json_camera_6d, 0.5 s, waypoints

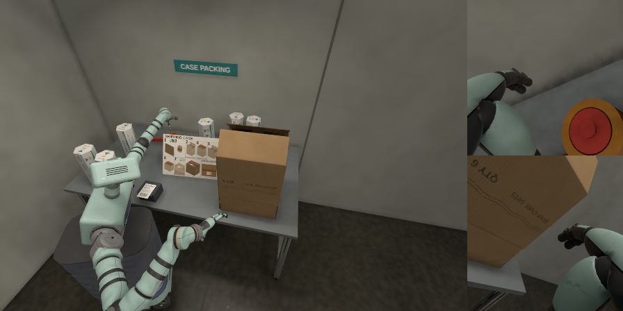R -82 318 956, 32 53 79, 69 -70 19, 81, tips 12 -31 89, 17 110 90, 4 111 90. L -532 -242 1833, -1 76 65, 29 62 -73, 81, tips 13 31 89, 17 -110 90, 4 -111 91. Base. Camera 1157, 0 -77 -64
{"right": {"position": [-0.082, 0.318, 0.956], "rotation": [-0.649, -0.484, 0.587, 0.691, -0.697, 0.188], "gripper": 0.081, "thumb": [0.012, -0.031, 0.089], "index": [0.017, 0.110, 0.090], "middle": [0.004, 0.111, 0.090]}, "left": {"position": [-0.532, -0.242, 1.833], "rotation": [0.958, -0.179, 0.225, 0.288, 0.621, -0.729], "gripper": 0.081, "thumb": [0.013, 0.031, 0.089], "index": [0.017, -0.110, 0.090], "middle": [0.004, -0.111, 0.091]}, "base": [0.000, 0.000, 0.000]}

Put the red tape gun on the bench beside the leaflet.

{"right": {"position": [-0.082, 0.318, 0.956], "rotation": [-0.648, -0.485, 0.587, 0.692, -0.696, 0.190], "gripper": 0.081, "thumb": [0.013, -0.031, 0.089], "index": [0.017, 0.110, 0.090], "middle": [0.004, 0.111, 0.090]}, "left": {"position": [-0.537, -0.216, 1.894], "rotation": [0.958, -0.183, 0.221, 0.287, 0.626, -0.725], "gripper": 0.081, "thumb": [0.013, 0.031, 0.089], "index": [0.017, -0.109, 0.090], "middle": [0.004, -0.111, 0.091]}, "base": [0.000, 0.000, 0.000]}
